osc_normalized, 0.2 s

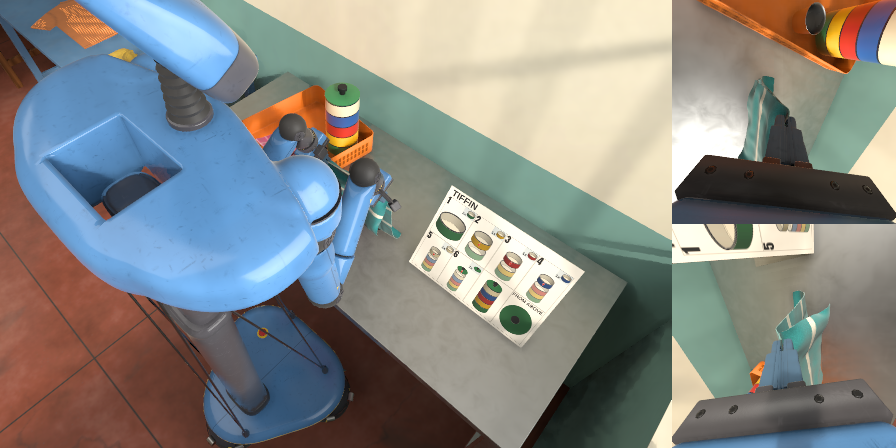R 460 -121 261, 46 6 -88, -89 -2 -46, 3. L 452 105 264, 48 -4 -88, 88 4 48, 2. Base. Camera -238 -600 1298, 42 40 -81, 69 -73 -1

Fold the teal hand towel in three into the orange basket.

[0.053, 0.008, 0.277, 0.008, -0.207, -0.026, 0.91, 0.065, 0.013, 0.275, 0.004, -0.196, -0.020, 0.89, 0.000, 0.000, 0.000]
